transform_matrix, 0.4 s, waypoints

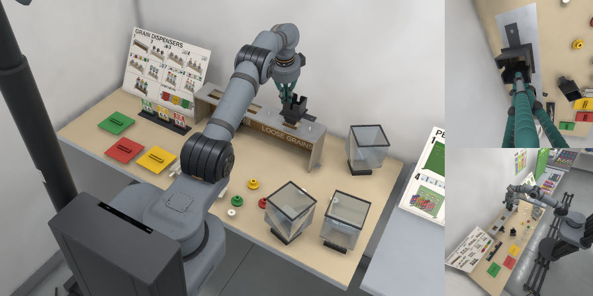R 798 51 260, 27 -1 -96, -84 -48 -23, 9. Base. Camera -346 -377 1164, 62 38 -69, 52 -86 -1
matrix: 0.465 -0.845 0.266 0.798 -0.875 -0.484 -0.009 0.051 0.136 -0.229 -0.964 0.260; gripper: 0.009
base: 0.000 0.000 0.000

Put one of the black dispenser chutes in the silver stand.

matrix: 0.456 -0.848 0.272 0.796 -0.878 -0.478 -0.018 0.050 0.145 -0.230 -0.962 0.235; gripper: 0.000
